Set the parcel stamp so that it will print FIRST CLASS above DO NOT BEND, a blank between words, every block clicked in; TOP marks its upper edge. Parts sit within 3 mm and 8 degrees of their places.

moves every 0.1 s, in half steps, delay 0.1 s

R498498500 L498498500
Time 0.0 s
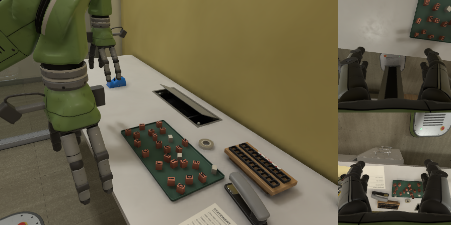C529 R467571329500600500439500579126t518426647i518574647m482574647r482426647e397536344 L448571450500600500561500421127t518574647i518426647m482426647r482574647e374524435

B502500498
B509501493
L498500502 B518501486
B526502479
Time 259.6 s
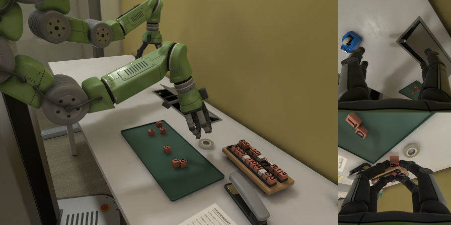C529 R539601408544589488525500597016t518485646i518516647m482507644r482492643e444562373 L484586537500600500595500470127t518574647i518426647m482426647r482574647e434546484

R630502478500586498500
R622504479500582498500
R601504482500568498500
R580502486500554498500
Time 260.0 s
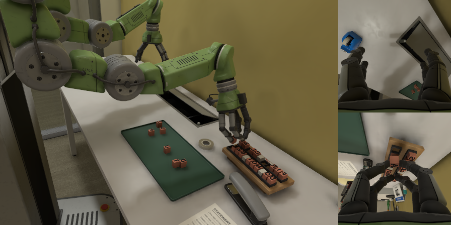C529 R565602403529589465576501565016t518485646i518516647m482507644r482492643e474553388 L485586537500600500595500470127t518574647i518426647m482426647r482574647e434546483

R552500488500536498500
R529498494500522498500
R511502495
R502502498
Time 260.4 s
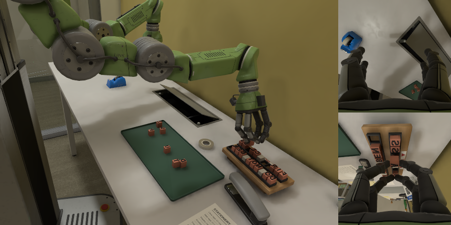C529 R575602401520589458590500544016t518485646i518516647m482507644r482492643e492542394 L484586537500600500595500470127t518574647i518426647m482426647r482574647e434546483

R498504498500500500500
R500500500
hold
hold
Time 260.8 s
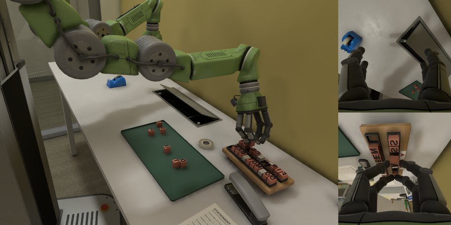C529 R576603401520588458590500544016t518485646i518516647m482507644r482492643e493541394 L484586537500600500595500470127t518574647i518426647m482426647r482574647e434546483

R496508500t500510496i500485494m500495497r500505498e502490500
R496518500t500519491i500472486m500483490r500517491e502494500 Le502496500
R496520500t500529484i500460475m500471480r500529481
R498518498t500530483i500459473m500471480r500529480
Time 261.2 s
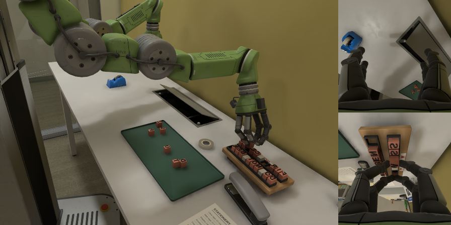C529 R575605401520589458590501544014t518485646i518515646m482505642r482494642e493540395 L484586537500600500595500469127t518574647i518426647m482426647r482574647e434545483

R500512498t500530483i500459473m500471480r500529480
R498512498
R496510498
R498508500
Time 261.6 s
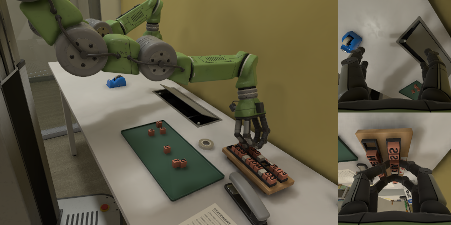C529 R575608401520588458590500544013t518486646i518515646m482504642r482494642e493541395 L484586537500600500595500470127t518574647i518426647m482426647r482574647e434545483

hold
hold
hold
R496498498
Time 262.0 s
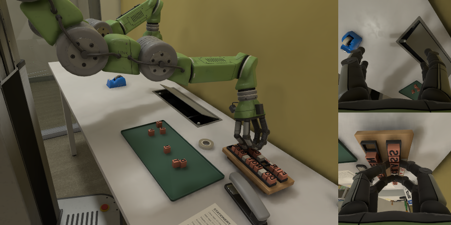C529 R575609401520588458590501544013t518486646i518515646m482504642r482494642e494541395 L485586537500600500595500470127t518574647i518426647m482426647r482574647e434545483

hold
hold
hold
hold
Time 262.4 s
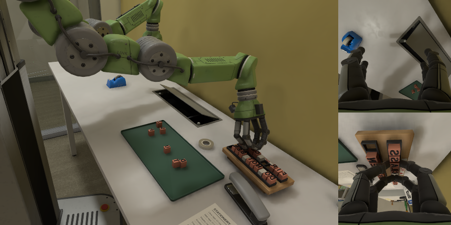C529 R575609401520589458590500544013t518486646i518515646m482504642r482494642e493542395 L484586537500600500595500470127t518574647i518426647m482426647r482574647e433545483

hold
R496496498
hold
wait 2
Rt500526487i500463478m500475484r500526484
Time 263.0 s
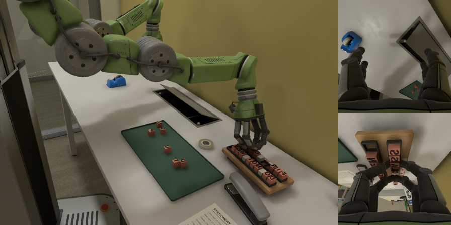C529 R575609401520589458590500544013t518486646i518515646m482504642r482494642e493542395 L484586537500600500595500470127t518574647i518426647m482426647r482574647e434545483

Rt500511495i500483493m500489494r500512494
Rt500499500i500500501m500500501r500500501
Rt500499500i500501500m500501500r500499500
R498498498t500499500i500501500m500501500r500499500
Rt500499500i500501499m500501499r500499499
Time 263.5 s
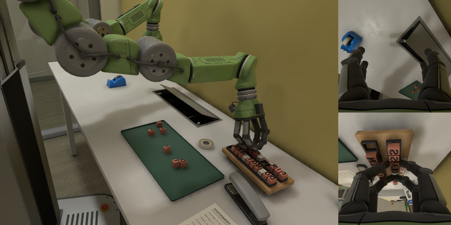C529 R575609401520589458590500544018t518483646i518517647m482506643r482492643e493542395 L484586537500600500595500470127t518574647i518426647m482426647r482574647e434545483

R498496498t500497499i500503499m500503499r500497499
R498494498t500496500
R498488498t500498500m500504501r500496501
R498482498t500502501i500498501m500506505r500495505
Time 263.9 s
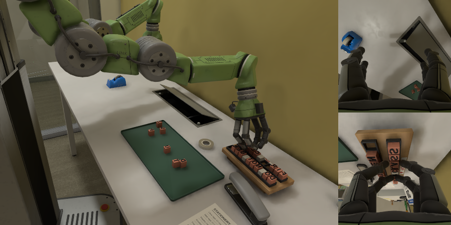C529 R575608401520589458590500544024t518480646i518520646m482509642r482490642e493541395 L484586537500600500595500470127t518574647i518426647m482426647r482574647e434545483

R498480500t500504501i500497501m500504505r500497504
R498480500t500504500m500501503r500500502
Rt500505500i500495500m500497501r500504501
Rt500505500i500495500m500495500r500504500
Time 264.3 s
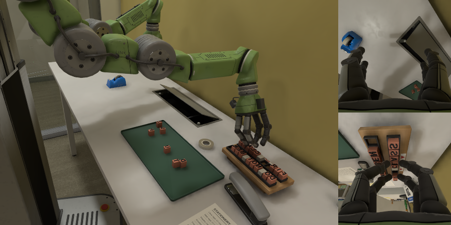C529 R575604401520589458590500544018t518484647i518517647m482513647r482487646e493541395 L484586537500600500595500470127t518574647i518426647m482426647r482574647e434545483

Rt500505500i500495500m500495500r500505500
Rt500505500i500495500m500494500r500506500
Rt500505500i500495500m500495500r500505500
Rt500505500i500495500r500505500
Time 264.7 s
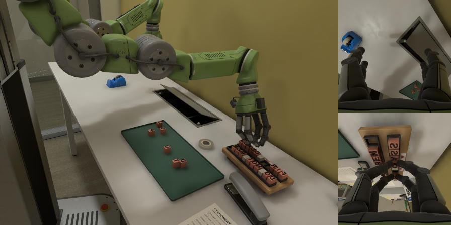C529 R575605401520589458590500544005t518490647i518512647m482507647r482492647e493540395 L484586537500600500595500470127t518574647i518426647m482426647r482574647e434545483

R498500498t500505500i500494500
R496510498t500501500i500498500m500497499r500503499
R494520497t500508496i500487494m500485493r500514493
R493526495t500518490i500474485m500472484r500528484
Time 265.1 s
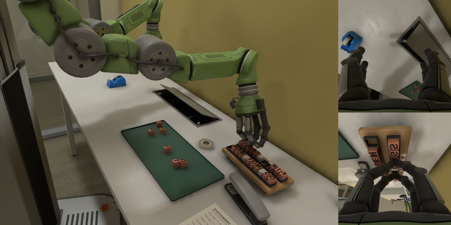C529 R575605401520588458590500544000t518494647i518508647m482507648r482494647e493541395 L484586537500600500595500470127t518574647i518426647m482426647r482574647e434545483

R489532493t501528482i500462472m500460470r500540470
R489530493t501529480i500460470m500458467r500542467
R491526495t501528481i500461471
R498504498500500504500
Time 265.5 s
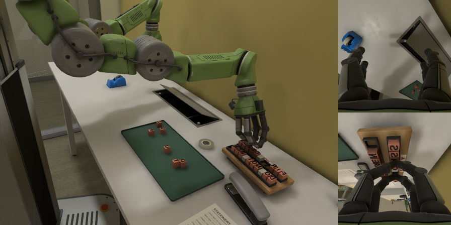C529 R575606401522588459590499544000t517497645i518506645m482505647r482496646e493541394 L484586537500600500595500470127t518574647i518426647m482426647r482574647e434545483

R502484500
R504478500
Rr500541468
hold
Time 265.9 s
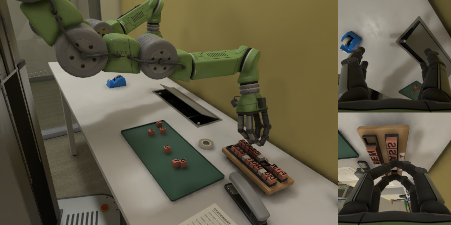C529 R576604402520589459590500544000t518497645i518506645m482505647r482496646e493540395 L485586537500600500595500470127t518574647i518426647m482426647r482574647e434545483

hold
R490498503500494500500t500527482i500462472m500460468r500540469
R479500509500486500500t500518488i500472482m500470479r500530479
R455500519500474500500t500500498i500493496m500493494r500507494
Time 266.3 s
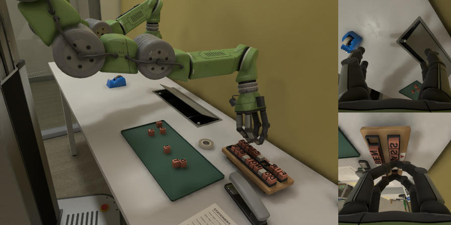C529 R574603402521589459589500547000t518497645i518506645m482505647r482496646e492540395 L484586537500600500595500470127t518574647i518426647m482426647r482574647e433545483

R434500530500462500500t501487501i500511501m500512500r500488500
R410500541500448500500t501486501i500514501m500514500r500486500
R393498551500438500500i500513502
R382500556500432500500r500493501
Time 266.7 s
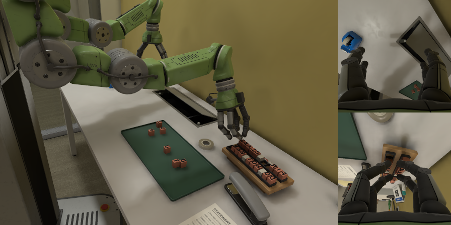C529 R560603410533589468570500572015t519484646i518515646m482515646r482486646e476549391 L484586537500600500595500470127t518574647i518426647m482426647r482574647e433545483

R380500560500430500500i500502501
R378502561500428502500
R378504561500426502500t500501500m500499500r500501500
R378512559500428502500i500499500
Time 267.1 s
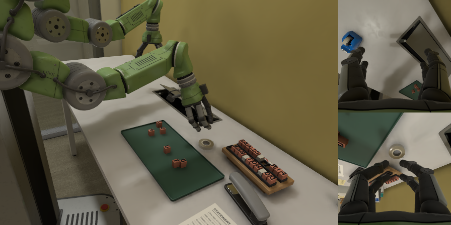C529 R534603423545588488525500597022t519481646i518519647m482519646r482482647e452557381 L484586537500600500595500470127t518574647i518426647m482426647r482574647e434545483

R384520556500432502500
R399526548500442500500
R418530540502452500500
R444528527502468502500
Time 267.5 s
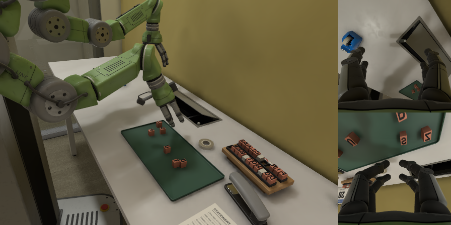C529 R512607434546588509480501598020t519482646i518518647m482518646r482482646e438559369 L484586537500600500595500470127t518574647i518426647m482426647r482574647e434545483

R466522516500480502500r500499500
R483510508
R494504501
hold
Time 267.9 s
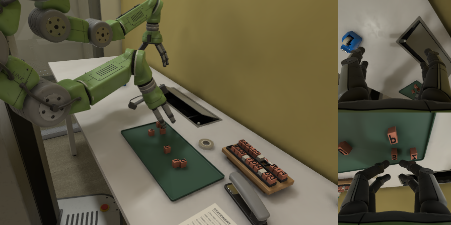C529 R506611438544589514468501595020t519482646i518518647m482518646r482482646e435560365 L484586537500600500595500469127t518574647i518426647m482426647r482574647e434545483

R498500498
R498502498
R498512498502498500500
R500524498
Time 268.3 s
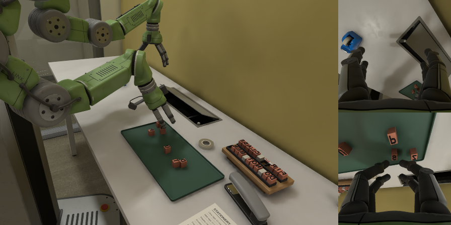C529 R506612438544589515468500595020t519482646i518518647m482518646r482482646e435560365 L484586537500600500595500470127t518574647i518426647m482426647r482574647e434545483

R500526498
R498522500t500502500i500497500m500498500r500502500
R498514500t500504500i500494500m500496500r500505500
Rm500496500
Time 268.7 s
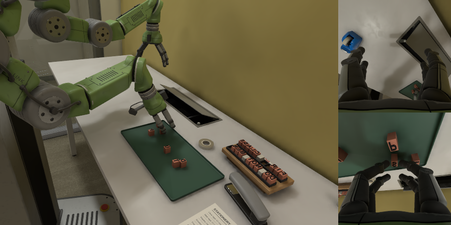C529 R506617438543589515467500594018t519483646i518517647m482517646r482482646e435562365 L484586537500600500595500470127t518574647i518426647m482426647r482574647e434545483

R498500498t500504500i500495499m500496500r500505500
Rt500499500i500498499m500499500r500501500
Rt500503499i500493497m500496498r500505498
Rt500506497i500489495m500492496r500508496
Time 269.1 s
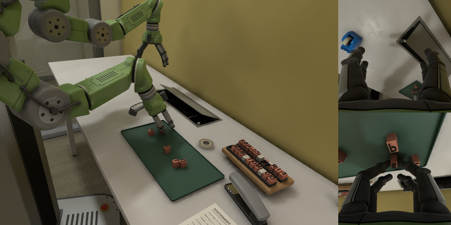C529 R506617438544589516467500594012t519485647i518513647m482514646r482487646e435562365 L484586537500600500595500470127t518574647i518426647m482426647r482574647e434545483

R498498498i500491497m500492497
R498492498t500507497r500505498
R498482500
R498468500i500491497
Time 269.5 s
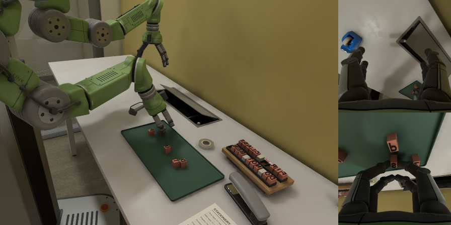C529 R506616438543589516467500594010t519486646i518512646m482507644r482493643e435562364 L484586537500600500595500470127t518574647i518426647m482426647r482574647e434545483

R498462498t500506498
R502474496
R506490497
R508498497
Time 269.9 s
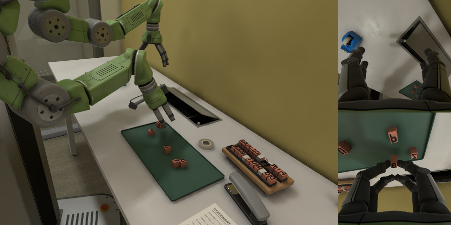C529 R506611438544589516467500594010t519486646i518512646m482507644r482493644e435560365 L484586537500600500595500470127t518574647i518426647m482426647r482574647e434545483

R506502497
R502514498
R500526498
R500526498
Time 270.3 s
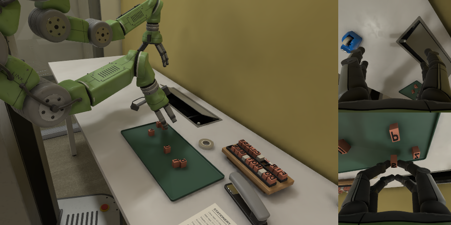C529 R507613437543589515467500594010t519486646i518512646m482507644r482493644e435561365 L484586537500600500595500470127t518574647i518426647m482426647r482574647e434545483

R498522498
R498516498
R498508500t500505498i500493497
Rt500502499i500498499m500499500r500501500
